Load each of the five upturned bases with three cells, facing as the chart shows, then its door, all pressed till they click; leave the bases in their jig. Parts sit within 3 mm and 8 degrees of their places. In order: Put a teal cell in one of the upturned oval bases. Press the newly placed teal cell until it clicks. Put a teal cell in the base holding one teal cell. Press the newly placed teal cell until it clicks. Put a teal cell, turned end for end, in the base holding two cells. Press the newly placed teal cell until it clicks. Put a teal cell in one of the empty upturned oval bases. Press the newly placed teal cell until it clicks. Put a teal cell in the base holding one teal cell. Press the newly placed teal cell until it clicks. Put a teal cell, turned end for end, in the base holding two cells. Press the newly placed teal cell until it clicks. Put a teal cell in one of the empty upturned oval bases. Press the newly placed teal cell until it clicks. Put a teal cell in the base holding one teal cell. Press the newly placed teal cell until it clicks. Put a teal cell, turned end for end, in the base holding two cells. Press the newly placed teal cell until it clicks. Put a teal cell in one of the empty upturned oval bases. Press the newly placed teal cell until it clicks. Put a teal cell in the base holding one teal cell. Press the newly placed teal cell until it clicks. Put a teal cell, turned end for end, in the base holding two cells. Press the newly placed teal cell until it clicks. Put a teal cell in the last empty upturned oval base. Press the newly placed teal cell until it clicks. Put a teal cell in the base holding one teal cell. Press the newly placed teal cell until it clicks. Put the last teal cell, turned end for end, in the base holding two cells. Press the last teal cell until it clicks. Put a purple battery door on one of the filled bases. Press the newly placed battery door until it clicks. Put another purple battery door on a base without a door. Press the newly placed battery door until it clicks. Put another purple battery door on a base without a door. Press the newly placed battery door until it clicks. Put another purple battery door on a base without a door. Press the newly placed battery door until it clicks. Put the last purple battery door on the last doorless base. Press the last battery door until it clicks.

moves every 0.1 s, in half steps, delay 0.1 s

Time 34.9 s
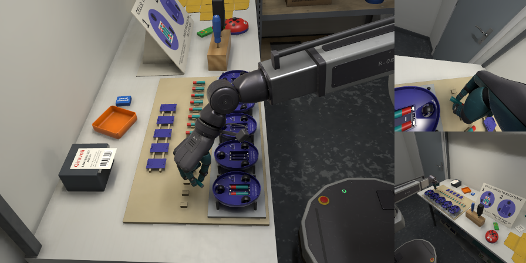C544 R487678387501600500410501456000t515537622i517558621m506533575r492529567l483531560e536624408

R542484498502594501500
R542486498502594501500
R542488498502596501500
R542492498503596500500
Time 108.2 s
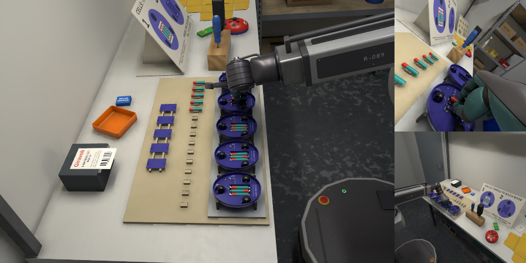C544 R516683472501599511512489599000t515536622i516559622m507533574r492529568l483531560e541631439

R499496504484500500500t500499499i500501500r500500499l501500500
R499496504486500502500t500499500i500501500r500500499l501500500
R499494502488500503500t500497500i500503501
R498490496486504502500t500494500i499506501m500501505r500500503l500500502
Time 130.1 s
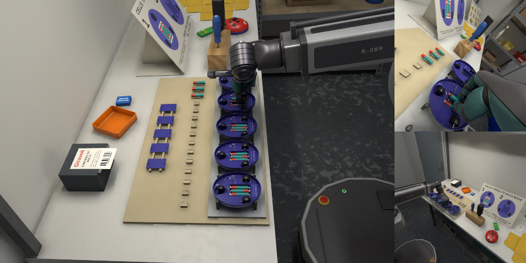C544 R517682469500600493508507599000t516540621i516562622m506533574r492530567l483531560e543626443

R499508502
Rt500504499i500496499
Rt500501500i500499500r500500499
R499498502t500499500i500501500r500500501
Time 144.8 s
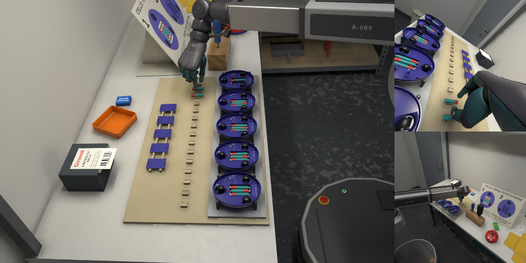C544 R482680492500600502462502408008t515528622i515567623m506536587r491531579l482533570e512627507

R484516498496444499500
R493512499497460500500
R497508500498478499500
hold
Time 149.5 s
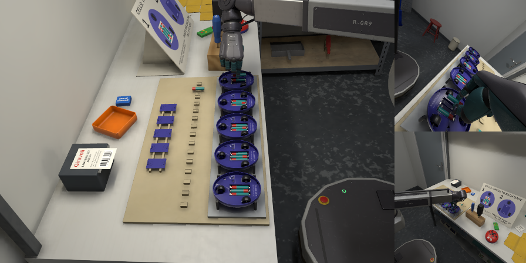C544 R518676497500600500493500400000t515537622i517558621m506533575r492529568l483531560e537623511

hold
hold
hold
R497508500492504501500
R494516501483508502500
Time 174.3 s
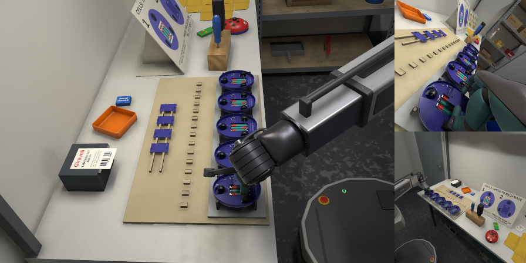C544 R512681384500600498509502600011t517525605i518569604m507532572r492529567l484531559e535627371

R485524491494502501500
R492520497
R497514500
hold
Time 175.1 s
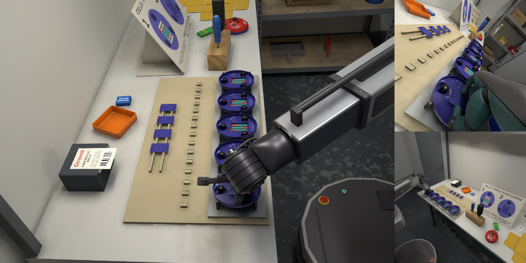C544 R511686382499600495510505599011t517525605i518569605m507532572r492529567l483531559e533630370

Rt500498500i500502500r500500499l501500500
Rr500500499
Rt500496501i500503500
Rt499493501i499506500m500501504r500500503l500500502
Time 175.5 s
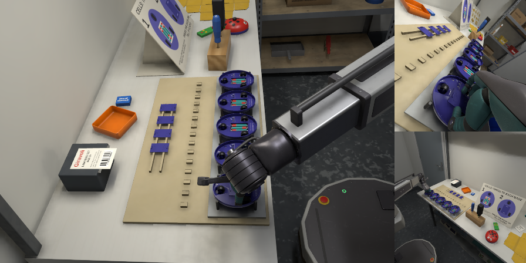C544 R511686382499600495510505599016t517521606i518572604m507532573r492529567l484531559e533630370

Rm500502509r499502505l499500506
Rt499496501m500502510r499501506l499500505
Rt499498500m500503508r499502506l499501508
R499498502i500501501m500502506r500501503
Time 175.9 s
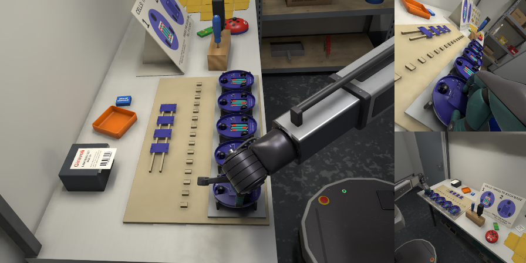C544 R511686382499600495510505599024t516517607i517576605m507535584r491530575l482531566e533630370

Rt500500499r500501503l500502505
R499498502t500501499r500501502l500501502
R499496502l500501502
R499490502498502499500
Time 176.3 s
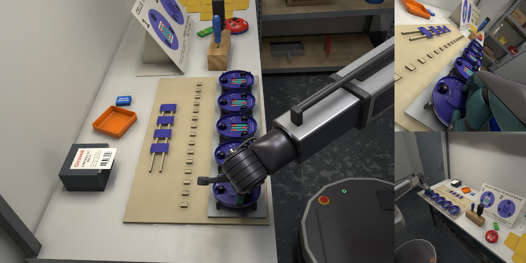C544 R511685382499600495510505599023t516518606i517577605m507536586r491531578l482532569e533630370

R497486500496504499500t501501500i500498500
R498488496494508501500t501504498i500495500
R499494492493510502500i500495500
R497498488492512501500t500504499i500495500
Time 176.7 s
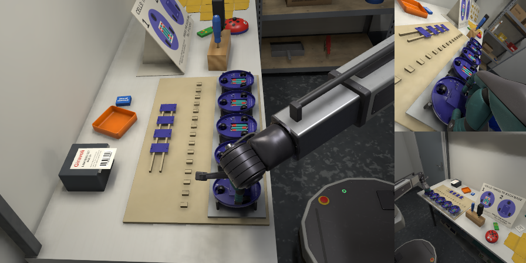C544 R511683380498600492515509598018t517521605i517573605m507536586r491532578l482532570e532627370

R498502486492512501500t501505499i501495500
R497506490492512501500
R498510496492512501500
R498516499t500499500
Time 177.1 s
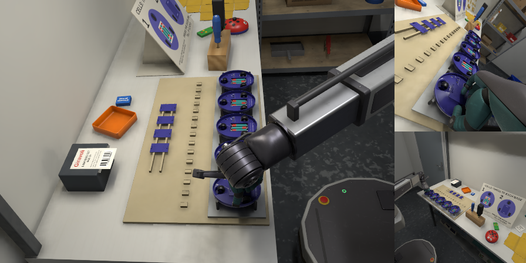C544 R510684377496599485525515596011t518526604i518568605m507536586r491532578l482532570e530627371

R499520502t499500500i500496499m500500498r500499498l501500499
R499516502t499502500i500496499m500498496r500499496l501499496
R498510499t500503499i500497500m500498496r500499496l502499496
R497498498t501503499m500498496r500499496l502499496
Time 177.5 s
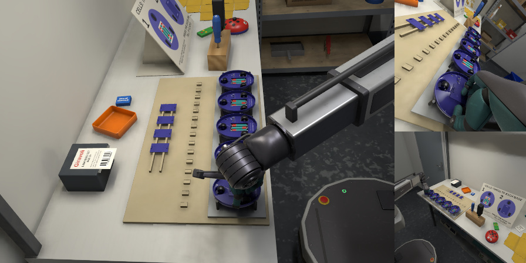C544 R510686378496599486525515596006t517528603i518563602m507534582r492531575l483531566e530629371

R498484499t501498500i499507503m500501503r500501503l500500504
R499476502t500497501i499508503m500501503r500501503l500500504
R499478502i499505502l499501503
R499488502m499501502r500500501l500501502
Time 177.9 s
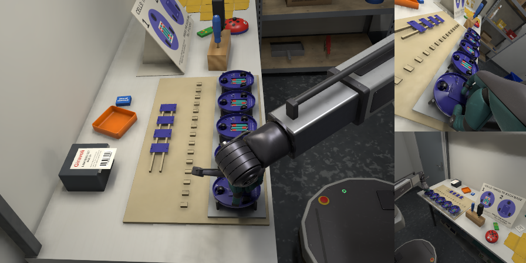C544 R510682377496599485525515596012t518526604i517570606m507535585r492532578l482531569e530625371

R499496502
Rm500501502l500501502
Rm500501501
R496498505t500498500i500501500
R486490515501498498500t499495501i499505500
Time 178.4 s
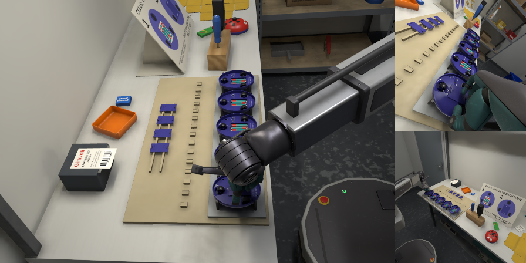C544 R510681378496599485525515596013t517525604i517570606m506536587r492531579l482532570e530625371

R472484526503496500500t499494501i499506499
R453486544506496499500t499496501
R438492560506496499500
R429498569506494499500
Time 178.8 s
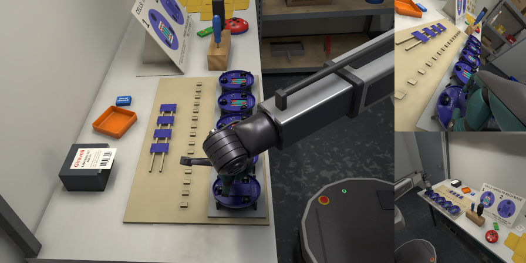C544 R501679387498599488522512597021t516520605i516576605m506536587r492531579l482532570e522623377

R426500572506494499500
R425502573506494499500
R422504574506494499500
R422508574506494499500
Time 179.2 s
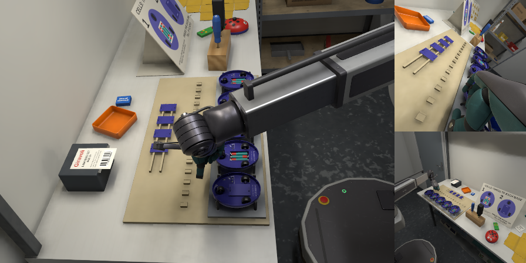C544 R484679402500600492518508598021t516520605i516576605m506536587r492532579l482532570e507624388

R425510573506494502500
R426512572506494502500
R426514572507494501500
R431516565507494501500
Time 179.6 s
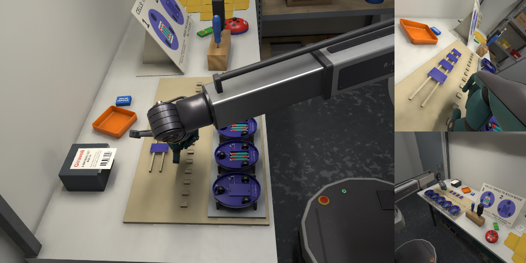C544 R468681418501600496513504599021t516520605i516576605m506536587r492532579l482532570e492627399

R439518559506496502500
R456520544504496501500
R473520527504496501500
R487512513
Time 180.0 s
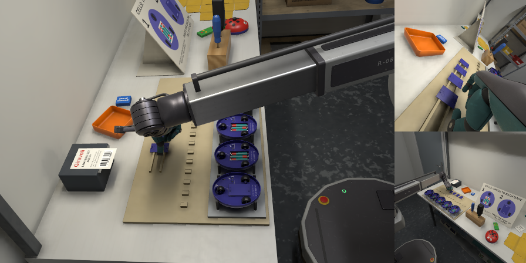C544 R458686428501600500510500600021t516520605i516576605m506536587r492532579l482532570e483632406

hold
hold
hold
hold
hold
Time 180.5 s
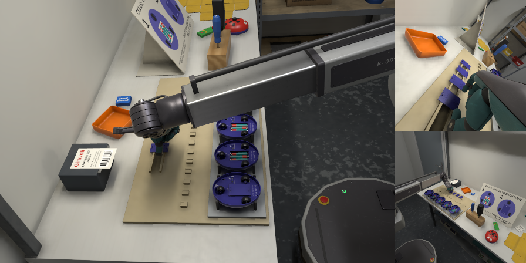C544 R458686428500600500510500600021t516520605i516576605m506536587r492532579l482532570e483632406

hold
R488508506500496500500
R475516509
R479518507499498502500
R489518504499498502500
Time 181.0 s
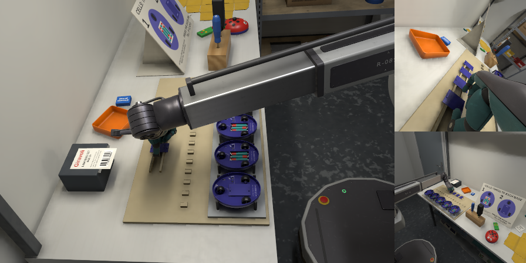C544 R454689429500600500508500600021t516520605i516576605m506536587r492532579l482532570e480635407

R496520502
R499520502
R499514502
R499506502
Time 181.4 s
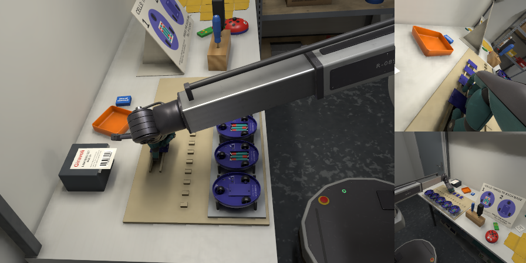C544 R454693429500600500507500600021t516520605i516576605m506536587r492532579l482532570e480638407

hold
Rt500501499i500499500
Rt501504498i501495500
Rt501504499
Rt501505499i501495500
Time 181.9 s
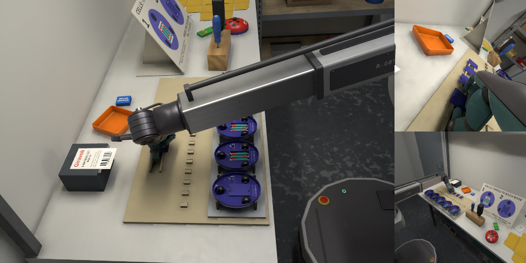C544 R454693429500600500507500600016t517523604i517573605m506536587r492532579l482532570e480639407

Rt500504500i500495500
Rt500501500i499500500
Ri500498499m500500499r500499498l500500499
Rt500503499i501496499m500498496r500499496l501499496
Ri501496499m500498496
Rt500504499i500495499m500498496r500499496l502499496
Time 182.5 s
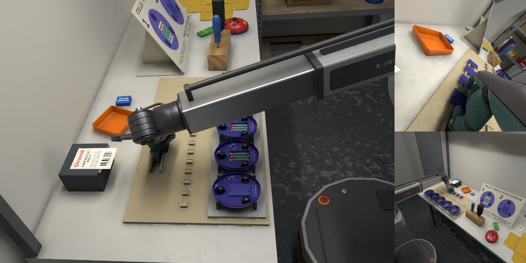C544 R454693429500600500507500600013t517525604i518570605m506535584r492531576l482532568e480638407

Ri500496499m500498496r500499496l502500496
Rt500505498m501499496r500499496l501500496
Rm501499496r500499496l501499496
Rm500499496r500499496l500500497
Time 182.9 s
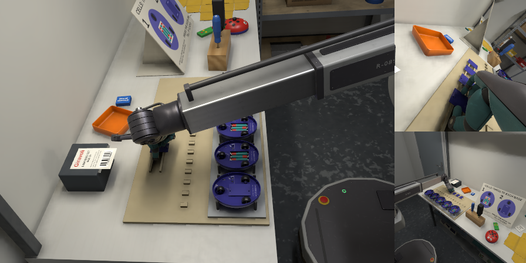C544 R454693429500600500507500600011t517525604i517569605m507533579r492530572l483531563e480638407

R500496503t500504499m500499496r500499496
R500488503
R499482502i501495498m500500497r500500497l500500499
R502478501
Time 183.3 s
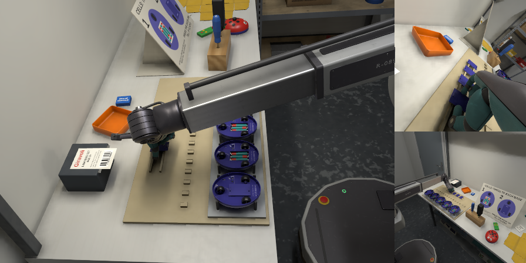C544 R454690429500600500507500600010t517526604i517569605m507532575r492529568l483531560e480636407

R520468498
R539460492m500500499r500500497l501500500
R565462488
R586468484
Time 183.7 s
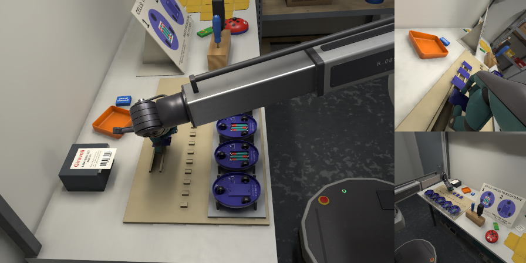C544 R460684428499600500507500600010t517526604i518569605m507532573r492529567l483531559e489630405

R597474479
R601478478
R604484480
R602488480500500497500
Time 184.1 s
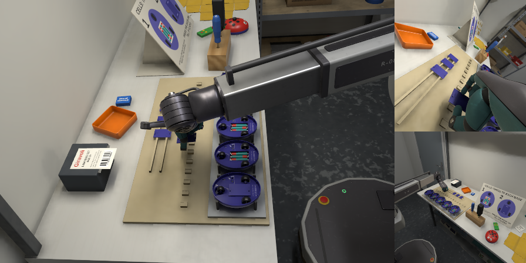C544 R482678423499600500507500600010t517526604i518569605m507532573r492529566l483531558e511625402

R602490480
R600494479
R594500480
R584504484
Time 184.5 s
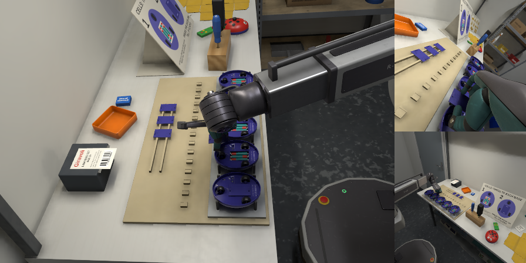C544 R504677418499600500507500600010t517526604i518569605m507532573r492529566l483531558e532624398

R561510490
R539516492
R518512496
hold
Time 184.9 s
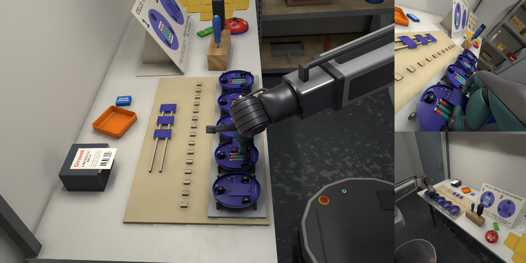C544 R517679415500600500507500600010t517526604i518569605m507532573r492529566l483531558e542625397

hold
hold
hold
hold
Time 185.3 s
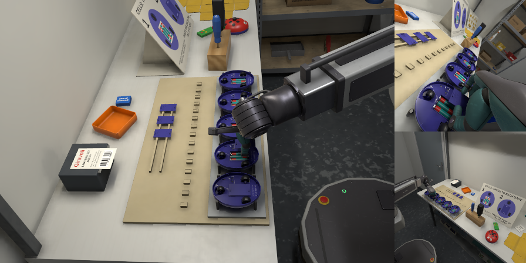C544 R517679415500600500507500600010t517526604i518569605m507532573r492529566l483531558e541625397

hold
R486508492497502500500
R475516480493504499500
R476522482492502501500
R485524491493502502500
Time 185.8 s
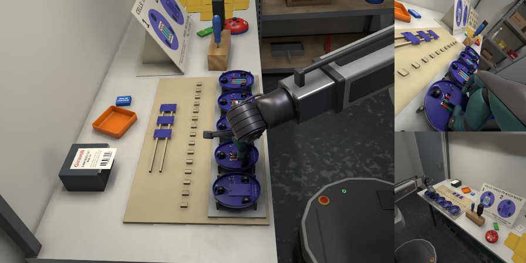C544 R513682412500600496509504600010t517526604i518569605m507532573r492529566l483531558e537627395

R492520497
R497516500498500499500
R499510502
Rt501503499i501496499
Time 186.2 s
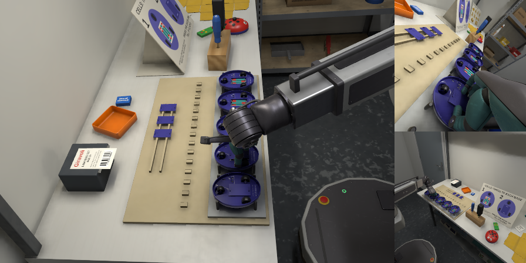C544 R512686411500600495509505599010t517526604i518569605m507532573r492529566l483531558e536630395

Rt500501500i500499500r500500499
Rt500499500i500501500r500499500l499500500
Rr499500500l499500500
Rt500498500i500502500r500500499l501500500
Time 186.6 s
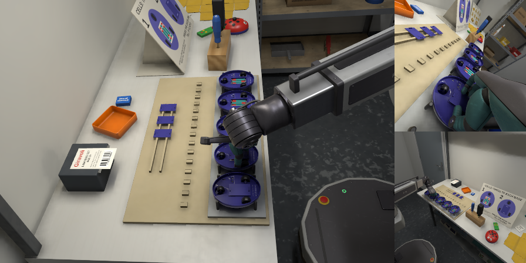C544 R512686411500600495509505599011t517525604i518570605m507532573r492528566l482531558e536630395

Rr500501500l501500500
Rt499496501i499503500
Rt499493502i499506500m500501504r500500503l500500503
Rt499493502m500502508r500500505l500500505
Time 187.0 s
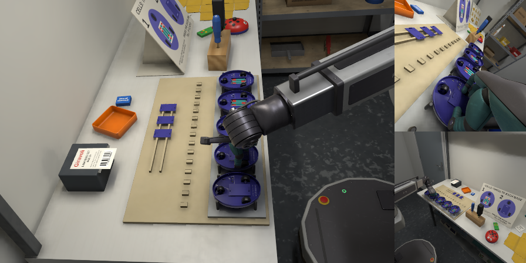C544 R512686411500600495509505599020t516519606i517575605m507533575r492529568l483531559e536630395

Rt500497501m500502510r500500505l500500507
Rt500501500m499503508l500501508
R499498502m499502506r499501503
Rr499501503l500501505
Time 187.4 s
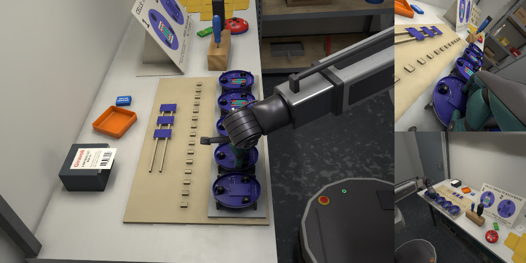C544 R512686411500600495509505599023t516519606i517577605m506536585r492529574l483531567e536630395

R499498502r499501503l500501502
R499496502r500501502l500501502
R499490502497502500500r500501502l500501502
R499486502496506502500t500501499i500498500r500501501l500501502
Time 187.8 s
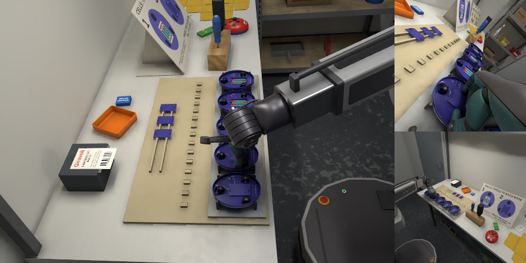C544 R512684411499600494510506599022t516519606i517577605m506536586r492531578l482532569e536629396

R500488497494508501500t500504498i500495500
R500494490494510501500
R498498486493510499500t501504499i501495500
R498502486492510501500t501504499i501495500m500501501
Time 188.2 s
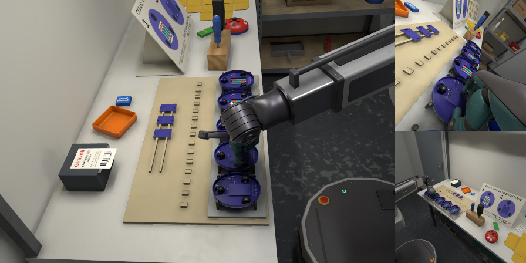C544 R512683408498599490517510598016t517523604i517572605m506536586r491531578l482532570e535626395

R499506489492512501500t501504500
R499510494492512501500i500497500
R498516499t500500499m500500499r500500499
R499520502t500502499i500496499m500498496r500499496l501499497
